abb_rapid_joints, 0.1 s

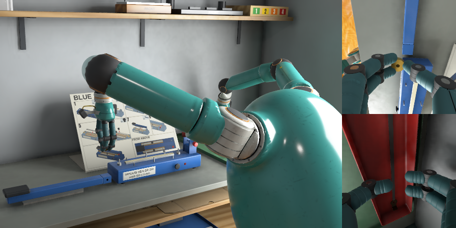R joints 113 82 -119 67 97 -50 31, 604 -596 45, 29 -31 -90, 88 -29 38, 16, tips 0 -17 129, 12 16 131, -12 16 131. L joints 131 69 -106 94 -64 79 27, 522 223 156, -1 -1 -100, 95 -32 0, 8, tips 0 14 145, 12 -11 146, -12 -12 146. Torso joints 432. Base. Camera -426 1056 578, 61 -75 -24, -77 -64 2
T_ROB_R: MoveAbsJ [112.7,81.6,-119.4,66.7,97.3,-50.2,30.6], vmax, fine, tool0;
T_ROB_R: g_MoveTo 15.9;
T_ROB_R: Set_thumb [0.0,-17.0,129.3];
T_ROB_R: Set_index [11.5,16.0,130.7];
T_ROB_R: Set_middle [-11.5,15.9,131.0];
T_ROB_L: MoveAbsJ [131.3,68.8,-105.9,94.2,-64.3,79.3,26.8], vmax, fine, tool0;
T_ROB_L: g_MoveTo 8.3;
T_ROB_L: Set_thumb [0.0,14.2,145.2];
T_ROB_L: Set_index [11.5,-10.7,145.5];
T_ROB_L: Set_middle [-11.5,-11.6,145.9];
Set_torso [431.9];
Set_base [0.0,0.0,0.0];

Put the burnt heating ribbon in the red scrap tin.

T_ROB_R: MoveAbsJ [115.8,82.2,-121.6,67.4,98.1,-51.3,30.2], vmax, fine, tool0;
T_ROB_R: g_MoveTo 14.1;
T_ROB_R: Set_thumb [0.0,-16.8,129.4];
T_ROB_R: Set_index [11.5,15.0,130.7];
T_ROB_R: Set_middle [-11.5,14.9,131.0];
T_ROB_L: MoveAbsJ [131.3,68.9,-105.9,94.2,-64.4,79.3,26.8], vmax, fine, tool0;
T_ROB_L: g_MoveTo 0.0;
T_ROB_L: Set_thumb [0.0,-4.8,136.4];
T_ROB_L: Set_index [11.5,3.8,138.9];
T_ROB_L: Set_middle [-11.5,5.0,138.2];
Set_base [-0.1,0.1,0.0];
